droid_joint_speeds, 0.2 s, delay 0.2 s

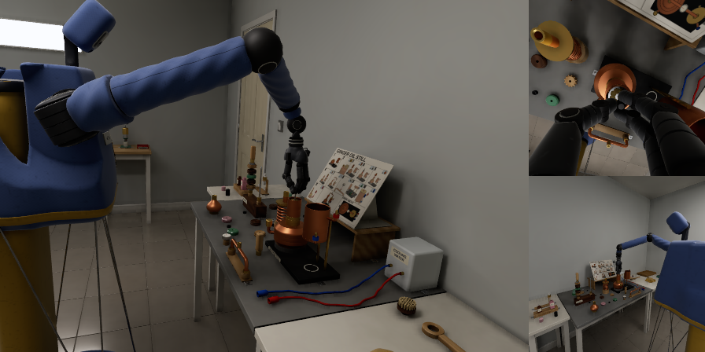R joints 116 18 -123 89 -68 21 -132, 860 -81 277, 4 -5 -100, 36 -93 6, 0, tips 0 -11 176, 15 11 178, -15 5 177. Torso joints 724. Base. Camera 253 -1334 656, 34 91 -23, 94 -34 7

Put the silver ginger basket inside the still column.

[-0.03, 0.00, -0.01, -0.01, 0.01, -0.02, 0.00, 1.00, 0.000, 0.000, 0.000, 0.000, 0.000, 0.000, 0.000, 0.000, 0.000, 0.000, 0.000, 0.000, 0.00]
